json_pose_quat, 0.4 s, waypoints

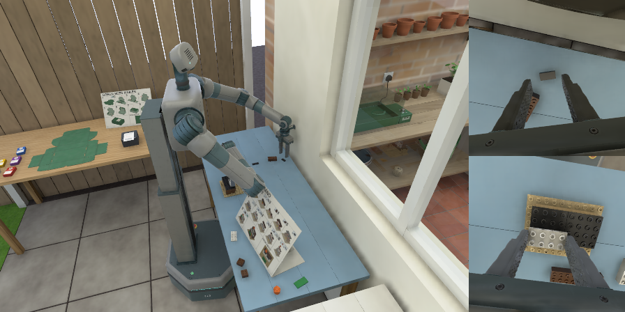R 243 57 86, 0 0 -100, -17 98 0, 63. L 629 318 58, 0 0 -100, 50 -86 0, 50. Base. Camera 238 -1368 1358, 2 80 -60, 99 -7 -7
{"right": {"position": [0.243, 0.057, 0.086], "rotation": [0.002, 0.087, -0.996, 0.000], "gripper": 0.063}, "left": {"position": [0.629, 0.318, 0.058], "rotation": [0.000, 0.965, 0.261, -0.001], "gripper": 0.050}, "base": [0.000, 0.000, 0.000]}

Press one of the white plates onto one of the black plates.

{"right": {"position": [0.243, 0.058, 0.077], "rotation": [0.001, 0.088, -0.996, -0.002], "gripper": 0.053}, "left": {"position": [0.629, 0.317, 0.058]}}
